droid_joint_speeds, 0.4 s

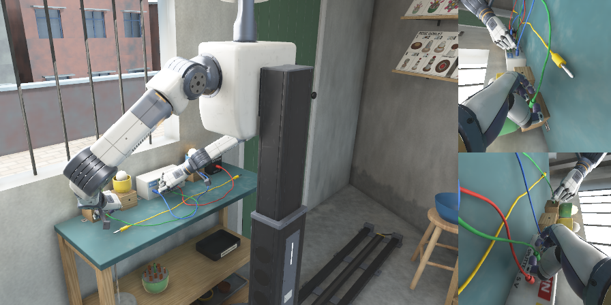R joints 35 28 -88 88 -12 -24 6, 475 4 33, 68 0 -73, 0 100 0, 13, tips 18 27 106, 18 67 107, 7 43 74, -10 41 66, -22 39 58. L joints 9 55 -49 84 -49 19 30, 475 296 33, 68 0 -73, 0 100 0, 13, tips 18 -27 106, 17 -67 108, 6 -43 74, -10 -40 66, -22 -40 58. Torso joints 840. Base. Camera -659 855 711, 63 -70 -34, -74 -67 1

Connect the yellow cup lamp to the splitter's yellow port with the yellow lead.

[-0.06, 0.21, 0.03, 0.44, -0.08, -0.38, 0.14, 0.85, 0.000, 0.000, 0.000, 0.000, 0.000, 0.000, 0.000, 0.000, 0.000, 0.000, -0.003, 0.002, 0.000, 0.000, 0.000, -0.11, 0.29, -0.12, 0.48, 0.03, -0.52, 0.28, 0.86, 0.000, 0.000, 0.000, 0.000, 0.000, 0.000, 0.000, 0.000, 0.000, 0.000, 0.000, 0.000, 0.002, 0.003, 0.002, 0.002, 0.000, 0.000, 0.000]
